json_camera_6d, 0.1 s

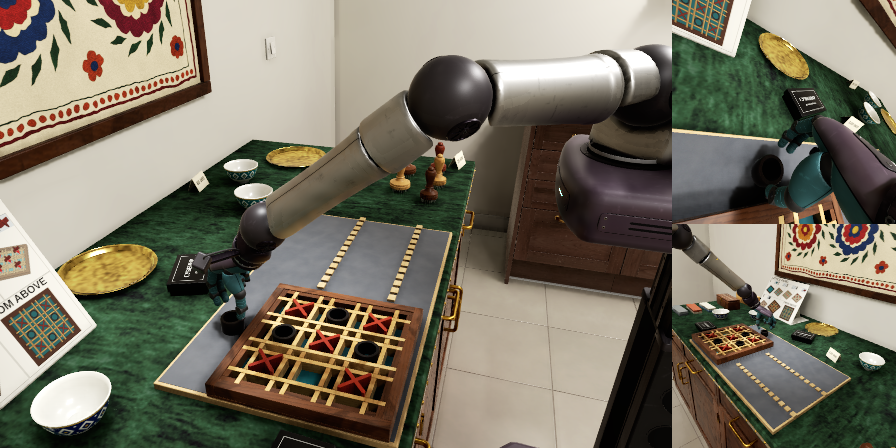R -200 154 962, 0 89 46, -67 -34 66, 52, tips 15 13 124, 24 80 125, 6 80 125, -10 40 66, -21 39 60. Base. Camera 643, -1 -89 -46
{"arm": {"position": [-0.200, 0.154, 0.962], "rotation": [-0.738, 0.313, -0.598, -0.675, -0.335, 0.657], "gripper": 0.052, "thumb": [0.015, 0.013, 0.124], "index": [0.024, 0.080, 0.125], "middle": [0.006, 0.080, 0.125], "ring": [-0.010, 0.040, 0.066], "little": [-0.021, 0.039, 0.060]}, "base": [0.000, 0.000, 0.000]}

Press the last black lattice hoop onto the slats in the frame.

{"arm": {"position": [-0.200, 0.171, 0.971], "rotation": [-0.738, 0.313, -0.598, -0.675, -0.336, 0.657], "gripper": 0.052, "thumb": [0.015, 0.013, 0.124], "index": [0.024, 0.080, 0.125], "middle": [0.006, 0.081, 0.125], "ring": [-0.010, 0.041, 0.066], "little": [-0.021, 0.039, 0.060]}, "base": [0.000, 0.000, 0.000]}
